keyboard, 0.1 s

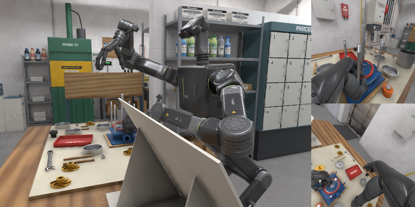R -203 -1 1042, 6 100 -5, -76 1 -65, 96, tips 15 -12 123, 21 106 124, 4 106 125, -13 107 122, -28 104 102. L -110 277 980, -20 71 67, 97 24 2, 0, tips 18 -36 106, 19 -54 108, 7 -44 68, -10 -41 60, -22 -40 55. Base. Camera 343, 0 16 99, 100 -1 0

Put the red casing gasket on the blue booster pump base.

L> f1
